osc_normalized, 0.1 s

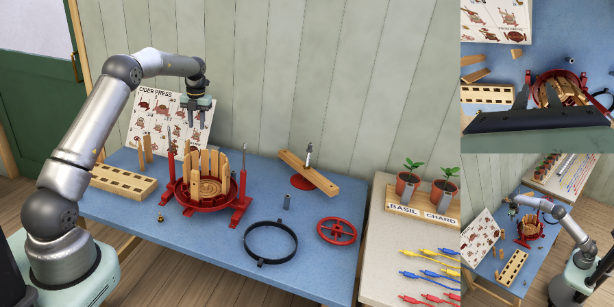R 692 -18 253, -1 0 -100, 13 -99 0, 34. Base. Camera -348 -600 832, 79 33 -51, 40 -92 2

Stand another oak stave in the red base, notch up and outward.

[0.078, 0.114, -0.080, 0.003, -0.002, 0.017, 0.38, 0.000, 0.000, 0.000]
